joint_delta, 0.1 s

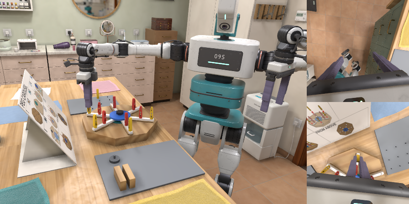R joints 84 72 -75 75 -94 98 -104, 465 -532 984, 0 0 -100, -96 -29 0, 11. L joints 112 58 -84 118 112 -106 -54, 364 248 1107, 0 0 -100, 89 -45 0, 115. Torso joints 384. Base. Camera 1314 146 1442, -86 -35 -38, -39 92 5

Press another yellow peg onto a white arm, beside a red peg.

R499500499500500500500515 B500500500
